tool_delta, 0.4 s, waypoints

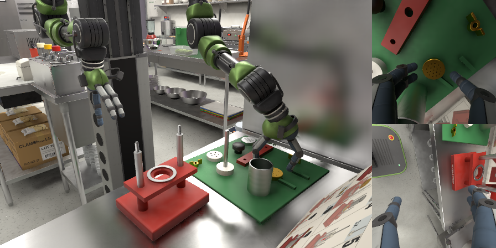R -232 270 699, 28 90 -32, 59 -43 -69, 126, tips 0 -75 146, 12 74 147, -12 74 147. L 246 392 626, 0 100 0, 96 0 -27, 63, tips 0 41 146, 12 -40 147, -12 -40 147. Camera 1307, -1 39 92, 100 1 0

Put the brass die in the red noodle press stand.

R500500500i500500500m500500500 L500500519500500500494t500499500i500503500m500502499
